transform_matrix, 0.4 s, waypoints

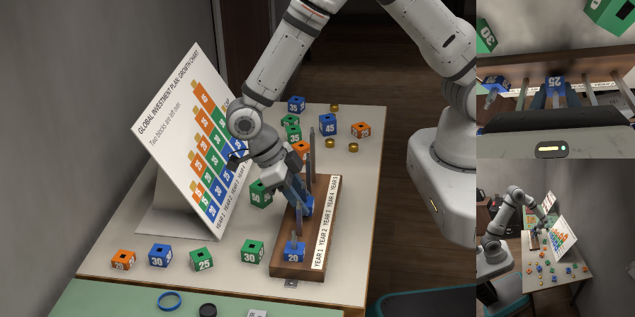R 445 115 63, -47 16 -87, -31 -95 0, 35. Base. Camera 594 1162 861, -2 -84 -54, -99 8 -8
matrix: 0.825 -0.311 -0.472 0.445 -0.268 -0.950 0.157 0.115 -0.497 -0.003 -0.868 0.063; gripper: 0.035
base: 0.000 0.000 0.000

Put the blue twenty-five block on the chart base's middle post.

matrix: 0.828 -0.303 -0.472 0.445 -0.262 -0.953 0.153 0.114 -0.496 -0.003 -0.868 0.051; gripper: 0.046
